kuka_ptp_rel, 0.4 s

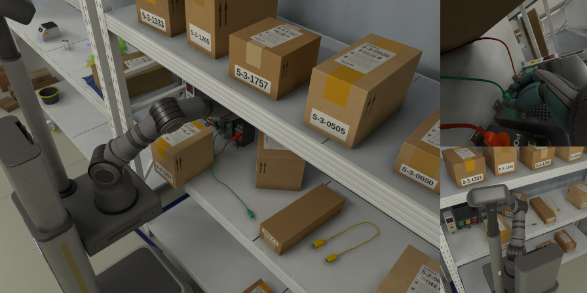R joints 38 45 40 86 16 50 -116, 557 29 58, 30 1 -96, -3 100 0, 8, tips 14 28 104, 20 49 106, 6 48 105. Torso joints 450. Base. Camera -235 -887 1029, 49 57 -66, 76 -65 0

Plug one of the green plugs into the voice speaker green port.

PTP_REL {A1 0.99, A2 -0.94, A3 0.47, A4 1.84, A5 0.45, A6 -0.60, A7 -0.55}
GRIP(0.0)
